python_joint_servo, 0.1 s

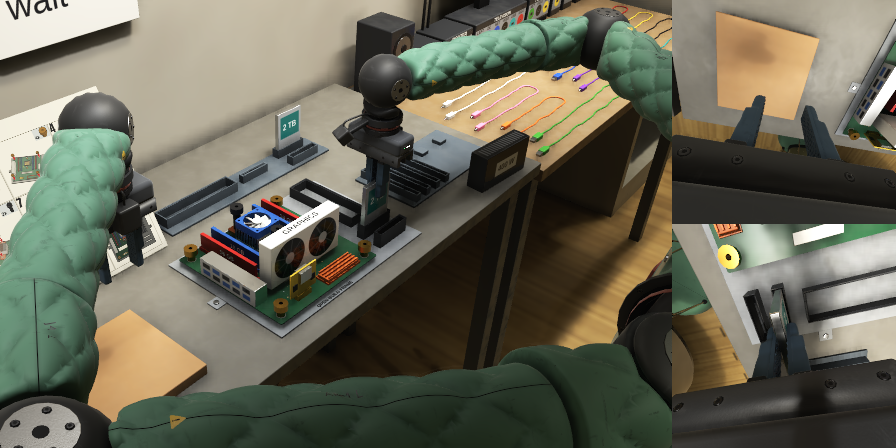R joints 90 48 -88 119 -90 91 -15, 666 -159 95, 0 1 -100, 100 -6 0, 9. L joints 106 57 -100 105 -81 90 -136, 758 336 175, 0 0 -100, -6 -100 1, 42. Torso joints 624. Camera 50 830 823, 48 -67 -57, -80 -60 3
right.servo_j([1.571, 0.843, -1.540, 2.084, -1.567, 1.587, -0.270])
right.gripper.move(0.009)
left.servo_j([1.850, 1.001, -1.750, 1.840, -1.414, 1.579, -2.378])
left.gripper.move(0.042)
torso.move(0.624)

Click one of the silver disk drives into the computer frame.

right.servo_j([1.564, 0.844, -1.542, 2.086, -1.574, 1.583, -0.270])
right.gripper.move(0.000)
